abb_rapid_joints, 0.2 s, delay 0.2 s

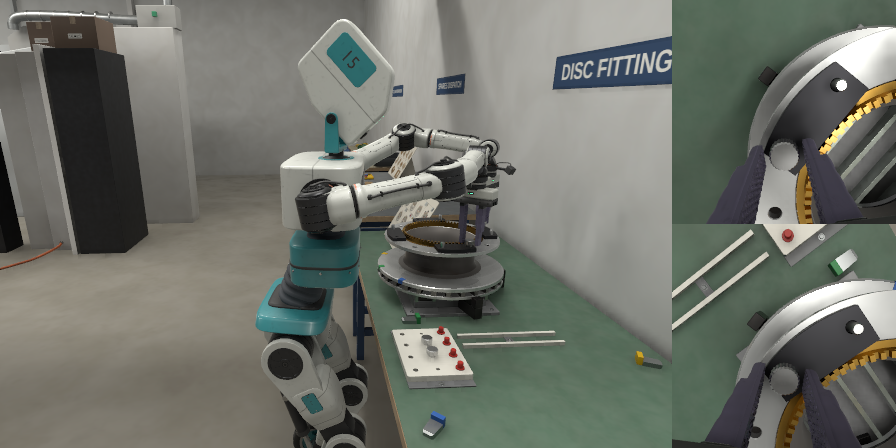R joints 101 -10 -90 57 -80 94 -166, 475 105 248, 0 0 -100, -81 59 0, 39. L joints 118 38 -126 69 117 -83 166, 561 324 247, 0 0 -100, -59 -81 0, 39. Torso joints 342. Base. Camera 182 -1173 665, -9 96 -28, 100 9 -1
T_ROB_R: MoveAbsJ [100.5,-10.5,-89.8,57.3,-80.1,94.1,-165.7], vmax, fine, tool0;
T_ROB_R: g_MoveTo 39.2;
T_ROB_L: MoveAbsJ [118.0,38.3,-125.6,69.0,116.7,-83.0,166.2], vmax, fine, tool0;
T_ROB_L: g_MoveTo 39.1;
Set_torso [342.0];
Set_base [0.0,0.0,0.0];

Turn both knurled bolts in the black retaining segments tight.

T_ROB_R: MoveAbsJ [100.5,-10.5,-89.8,57.2,-80.2,94.2,-168.2], vmax, fine, tool0;
T_ROB_R: g_MoveTo 14.2;
T_ROB_L: MoveAbsJ [118.0,38.5,-125.5,69.4,116.6,-82.7,168.4], vmax, fine, tool0;
T_ROB_L: g_MoveTo 14.1;
Set_base [-0.2,0.0,0.0];
